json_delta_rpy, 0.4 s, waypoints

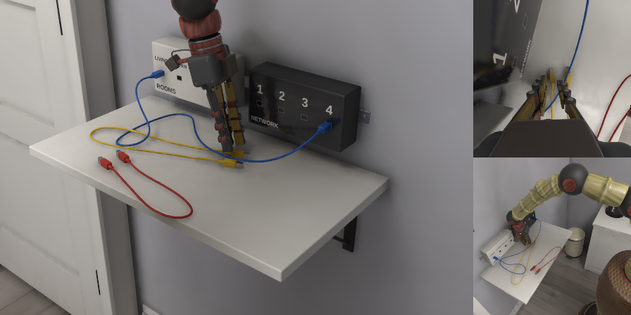R 734 63 37, 6 -26 -96, -91 -42 6, 23. Camera -1 -715 582, 61 63 -48, 72 -70 0

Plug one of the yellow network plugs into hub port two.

{"arm": {"position": {"x": -1.3, "y": -0.3, "z": -13.8}, "rotation": {"roll": 0.0, "pitch": -0.1, "yaw": -0.2}}}
